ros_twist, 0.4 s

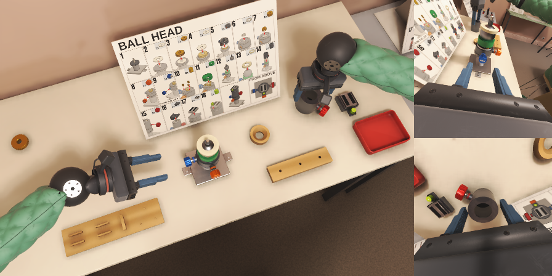R 692 -314 60, 0 1 -100, 17 99 1, 73. L 577 146 108, 8 -94 -34, -100 -8 0, 45. Camera 295 99 950, 36 -10 -93, -26 -97 0

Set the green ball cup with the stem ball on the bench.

right_twist: {linear: {x: 0.003, y: 0.002, z: 0.026}, angular: {x: 0.00, y: 0.00, z: 0.00}}
right_gripper: {position: 0.073}
left_twist: {linear: {x: 0.000, y: 0.001, z: -0.001}, angular: {x: 0.00, y: 0.00, z: 0.00}}
left_gripper: {position: 0.045}
